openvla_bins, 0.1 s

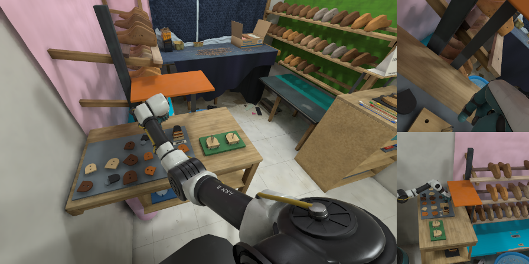R -197 -30 808, 0 73 69, -28 -66 70, 8, tips 15 31 124, 15 63 125, 7 44 74, -10 40 66, -22 39 59. Base. Head -31 44. Camera 624, 0 -72 -69

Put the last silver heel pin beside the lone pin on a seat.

128 131 132 128 128 128 20 128 128 128 128 128 128 128 128 128 128 128 128 128 128 128 128 128 128 128 128
